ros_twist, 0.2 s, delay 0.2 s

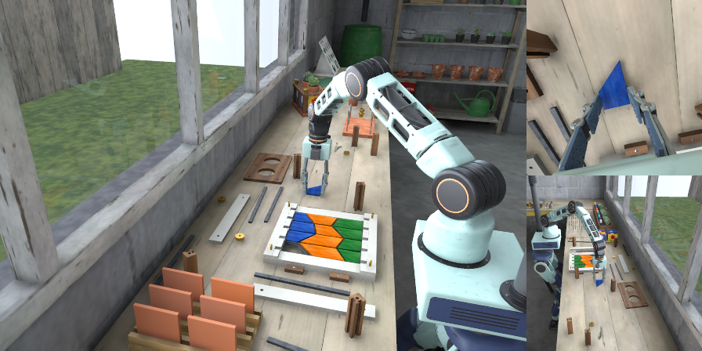R 407 -491 27, 0 0 -100, -100 -1 0, 51. Base. Camera 246 835 708, 23 -87 -43, -96 -26 1

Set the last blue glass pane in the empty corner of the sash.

twist: {linear: {x: 0.003, y: 0.128, z: 0.194}, angular: {x: 0.03, y: 0.00, z: -0.39}}
gripper: {position: 0.046}
cmd_vel: {linear: {x: 0.000, y: 0.000}, angular: {z: 0.00}}
